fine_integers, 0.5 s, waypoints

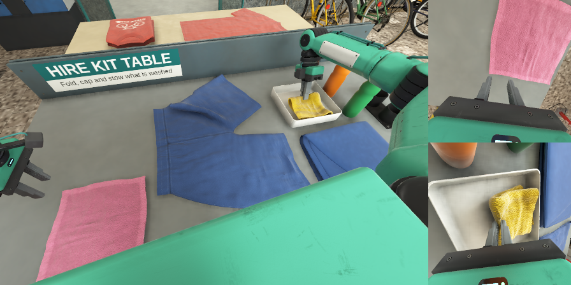R 564 -572 45, -42 4 -91, -90 9 42, 7. L 416 330 125, -1 0 -100, -99 11 1, 36. Base. Camera 123 -24 544, 55 -18 -82, -32 -95 0
56418,-57150,4543,18878,-20853,-4555,709,41646,33044,12481,20915,-23369,-123,3574,0,0,0

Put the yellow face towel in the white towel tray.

59815,-57506,3570,18886,-20761,-4600,383,41670,33049,12463,20906,-23359,-105,3574,-9,10,0
